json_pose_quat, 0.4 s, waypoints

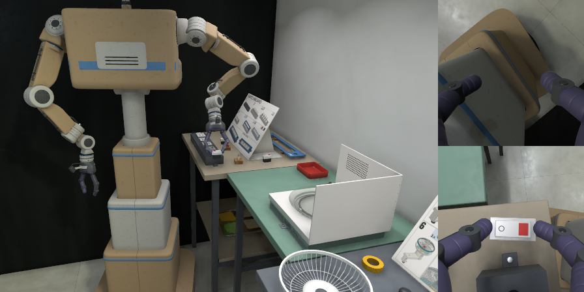R -23 -373 953, -54 -6 -84, -12 99 0, 37, tips 0 -26 145, 0 29 146. L -56 224 757, -18 -2 -98, 53 84 -11, 58, tips 0 38 146, 0 -37 147. Base. Camera -1364 -357 1454, 94 -2 -34, -1 -100 1
{"right": {"position": [-0.023, -0.373, 0.953], "rotation": [0.286, 0.056, -0.957, 0.016], "gripper": 0.037, "thumb": [0.000, -0.026, 0.145], "index": [0.000, 0.029, 0.146]}, "left": {"position": [-0.056, 0.224, 0.757], "rotation": [0.082, -0.280, -0.956, 0.035], "gripper": 0.058, "thumb": [0.000, 0.038, 0.146], "index": [0.000, -0.037, 0.147]}, "base": [0.000, 0.000, 0.000]}

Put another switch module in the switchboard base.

{"right": {"position": [0.015, -0.364, 0.968], "rotation": [0.281, -0.162, -0.945, -0.047], "gripper": 0.023, "thumb": [0.000, 0.011, 0.126], "index": [0.000, -0.025, 0.114]}, "left": {"gripper": 0.059, "index": [0.000, -0.038, 0.147]}}
